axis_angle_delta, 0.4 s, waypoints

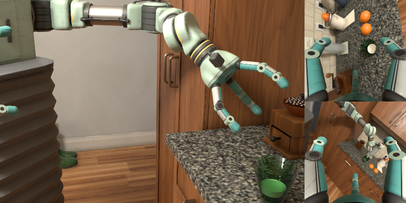R 344 -151 296, 31 95 -7, 95 -30 10, 142, tips 0 -82 147, 71 41 147, -71 41 147. L 749 161 208, 80 -5 -60, -36 -84 -40, 129, tips 0 73 146, 63 -36 147, -63 -36 147. Camera 911 -536 437, -49 81 -31, 85 52 1

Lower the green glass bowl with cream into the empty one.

done
